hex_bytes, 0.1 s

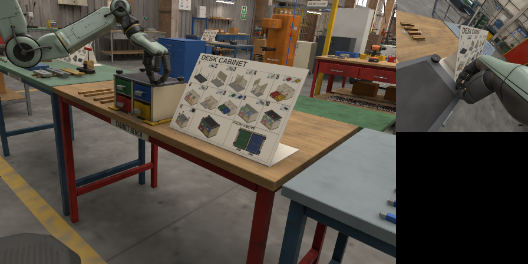R -139 205 1103, 5 100 -2, 92 -5 -39, 16, tips 19 39 149, 32 74 150, 7 75 149, -13 48 73. Base. Camera 1233, 2 34 94, 100 -6 0

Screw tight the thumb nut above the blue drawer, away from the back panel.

800800800800800800FC3800800800800800800800800800800800800800800800
